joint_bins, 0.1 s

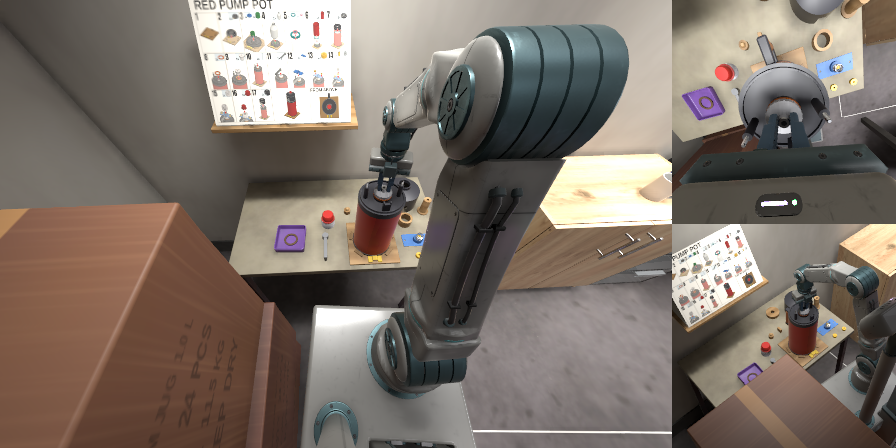R joints -7 15 -4 111 1 54 10, 497 23 1018, -1 0 -100, -14 -99 0, 17. Torso joints 511. Base. Head 2 54. Camera -4 153 1512, 58 2 -81, 4 -100 0

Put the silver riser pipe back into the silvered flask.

128 129 128 128 128 127 128 24 128 128 128 128 128 128
